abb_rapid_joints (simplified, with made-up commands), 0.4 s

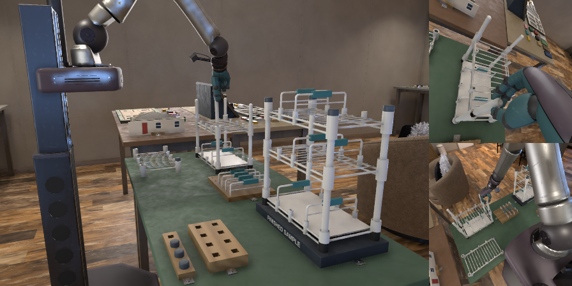R joints 10 45 6 98 -125 -39 61, 549 63 341, 0 0 -100, 39 92 0, 6, tips 15 34 124, 24 59 125, 6 53 125, -10 43 56, -22 42 51. Torso joints 887. Base. Camera 83 -1282 481, 31 92 -23, 95 -32 -1
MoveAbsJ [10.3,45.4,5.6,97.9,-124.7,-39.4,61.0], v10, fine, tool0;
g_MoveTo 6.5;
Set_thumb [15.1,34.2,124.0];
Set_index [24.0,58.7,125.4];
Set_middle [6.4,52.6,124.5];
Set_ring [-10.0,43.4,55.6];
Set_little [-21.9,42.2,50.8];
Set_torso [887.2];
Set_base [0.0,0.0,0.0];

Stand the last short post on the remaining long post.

MoveAbsJ [11.1,47.3,6.3,97.9,-123.4,-37.9,58.3], v30, fine, tool0;
g_MoveTo 0.0;
Set_thumb [16.1,40.2,122.0];
Set_index [22.3,52.7,123.4];
Set_middle [6.4,50.6,123.6];
Set_ring [-10.0,43.4,56.6];
Set_little [-21.2,41.4,51.5];
Set_base [-0.1,-0.1,0.0];
